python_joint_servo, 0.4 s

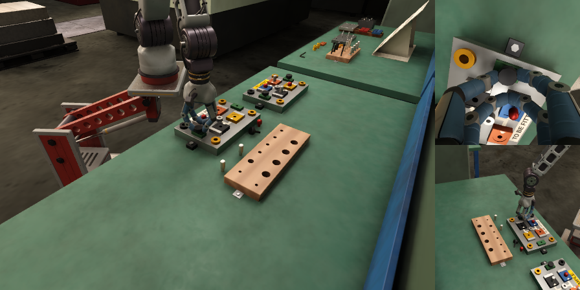R joints 62 25 124 0 31 133, 490 -388 57, 0 0 -100, -97 25 0, 20, tips 17 -18 146, 18 18 146, -18 5 141, -18 -4 141. Torso joints 414. Base. Camera 553 -1070 503, -1 79 -61, 100 3 2
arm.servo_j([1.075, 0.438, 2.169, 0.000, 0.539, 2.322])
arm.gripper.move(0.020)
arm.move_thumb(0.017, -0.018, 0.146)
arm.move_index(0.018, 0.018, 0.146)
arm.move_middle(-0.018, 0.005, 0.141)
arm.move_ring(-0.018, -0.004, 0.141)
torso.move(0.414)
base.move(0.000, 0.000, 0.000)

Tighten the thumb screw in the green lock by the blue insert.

arm.servo_j([1.075, 0.436, 2.169, 0.001, 0.542, 2.337])
arm.gripper.move(0.008)
arm.move_thumb(0.017, -0.019, 0.146)
arm.move_index(0.018, 0.018, 0.147)
arm.move_middle(-0.018, 0.004, 0.142)
arm.move_ring(-0.018, -0.004, 0.142)
